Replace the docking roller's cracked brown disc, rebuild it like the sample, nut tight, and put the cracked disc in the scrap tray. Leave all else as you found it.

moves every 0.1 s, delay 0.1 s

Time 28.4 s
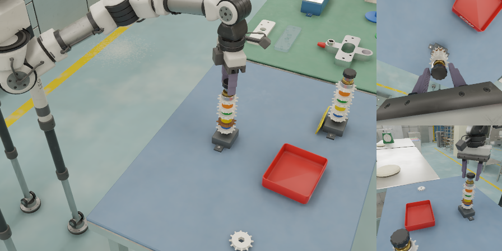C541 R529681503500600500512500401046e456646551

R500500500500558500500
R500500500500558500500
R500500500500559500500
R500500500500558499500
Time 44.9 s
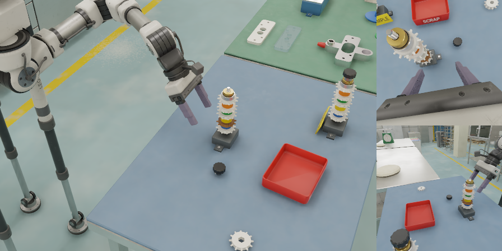C541 R512701501549583475454500411078e435663591

R513485517496500493500
R506493508
hold
hold
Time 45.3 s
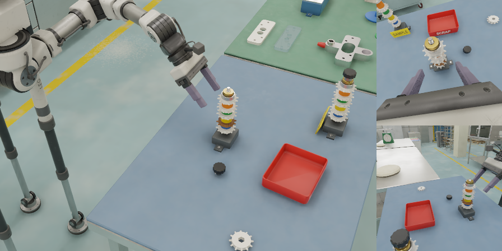C541 R518694509558576470454500411078e429666596

hold
hold
R504503498
R508506496
R515511493
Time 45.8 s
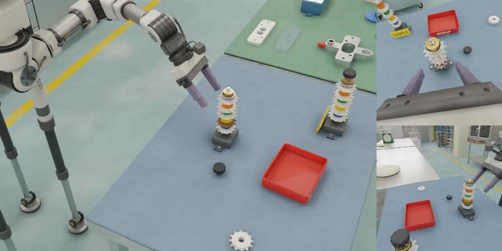C541 R519694509558576470454500411078e429666596

R520515491500499499500
R522517489
R522516490
R517512492
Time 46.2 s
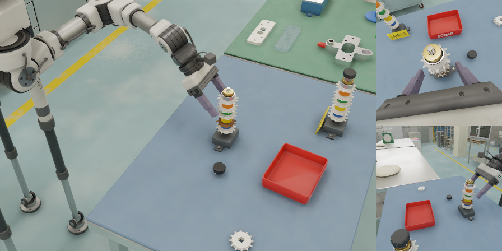C541 R527700505559575470455500411078e435668592

R511508495
R505503498
R502501499
hold
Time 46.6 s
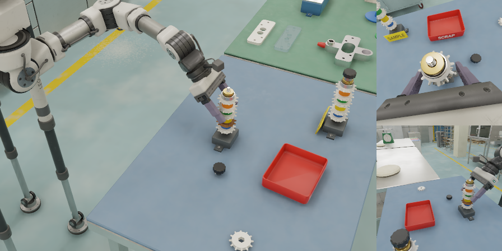C541 R531703503559575470455500411078e439670589

R500500500500500500460
R500500500500500500460
R500500500500500500460
R500500500500500500460
R500501500500500500460
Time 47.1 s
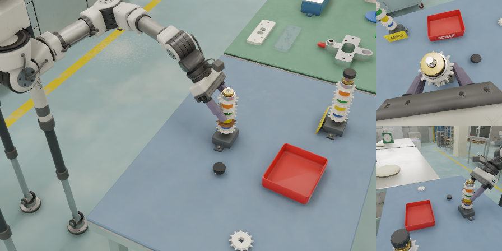C541 R531703503559575470455500411059e439670589

R500501500500500500490
R500501500500500500490
R500501500500500501490
hold
hold
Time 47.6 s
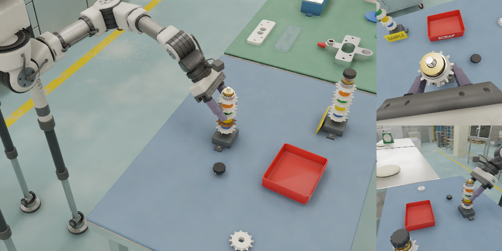C541 R531703503559575470455500411058e439670589

R500501500500500500500
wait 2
R500495500
R500489500
R500479500
R500472501
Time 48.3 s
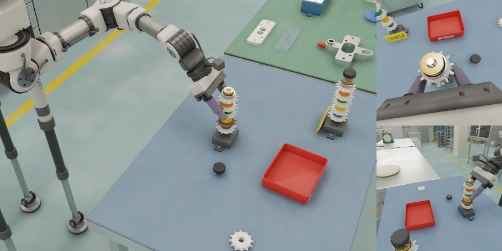C541 R531702503558576470455500411058e439669589

R500468500
R500468500
R500468501
R500469500
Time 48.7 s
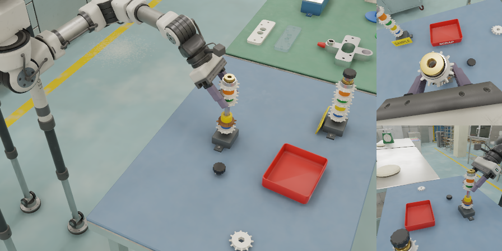C541 R531690503558576470455500411058e439664587

R500473500
R499477499
R496483497
R492489493
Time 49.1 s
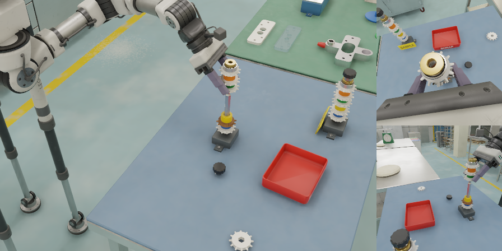C541 R531679503558576470455500411058e439658586

R483495486
R474498479
R468500475
R467504473
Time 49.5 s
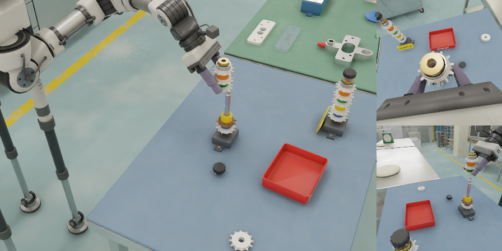C541 R525676497559575470455500411058e439655585

R471513476
R476523480
R482532485
R485539488
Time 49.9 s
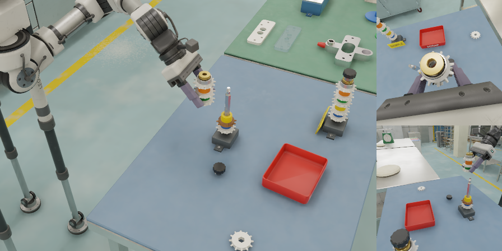C541 R513681488559575470455500411058e438653585

R487543490
R488544490
R488544490
R487544490
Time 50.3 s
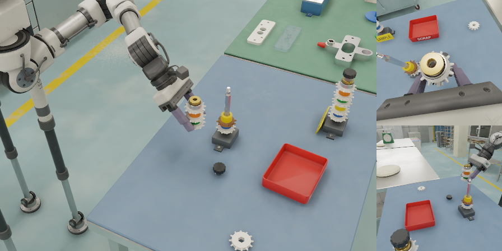C541 R507698483559575470455500411058e440659585

R488542491
R489539491
R492534493
R494529495
